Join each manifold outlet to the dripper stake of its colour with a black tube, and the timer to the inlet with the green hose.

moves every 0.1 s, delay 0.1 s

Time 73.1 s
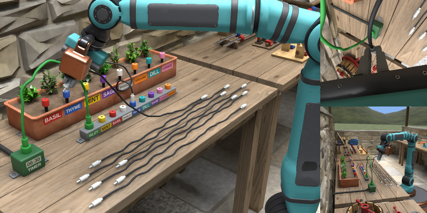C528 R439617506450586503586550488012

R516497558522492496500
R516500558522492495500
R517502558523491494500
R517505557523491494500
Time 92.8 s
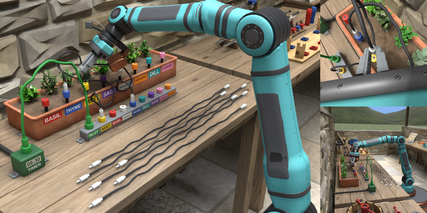C528 R431643585436571471459500591012

hold
hold
R502506499499500500500
R505510497
R506513497498500500500
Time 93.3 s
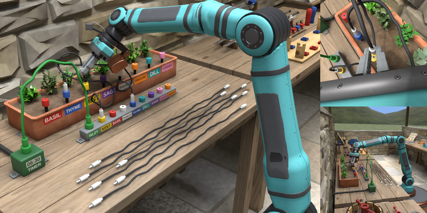C528 R432644584436571471459500591012

R505512498
R502511499499500500500
R500509500
R499506500
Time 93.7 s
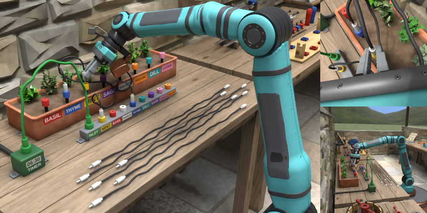C528 R433648583436571470459501591012

R499506501
R499507501
R499510501500500499500
R498514499500500498500
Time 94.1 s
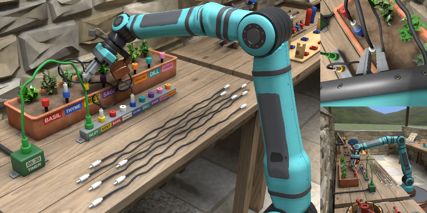C528 R433649584435570470459501591012

R497518499501500497500
R496521499501500496500
R496524498
R495525498501499495500
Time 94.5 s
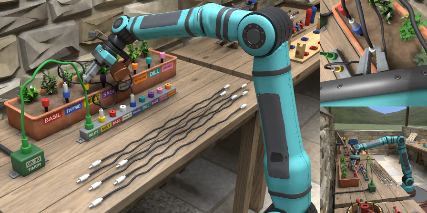C528 R433651583436572471460501591013

R495524498
R495525498
R495523499
R497513499499500498500
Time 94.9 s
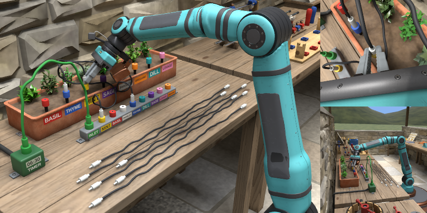C528 R433652583436572471459500591013

R499503500498500500500
R500499500498500501500
R500498500499500501500
hold
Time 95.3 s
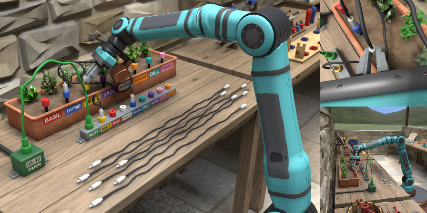C528 R433652583436571470459502591012

hold
hold
R499498500499500501510
hold
hold
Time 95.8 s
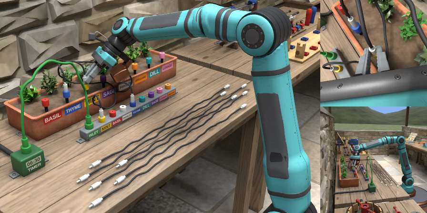C528 R433651583436570470459501591022

R500501501500500500500
R504497503
R512488507
R523476512
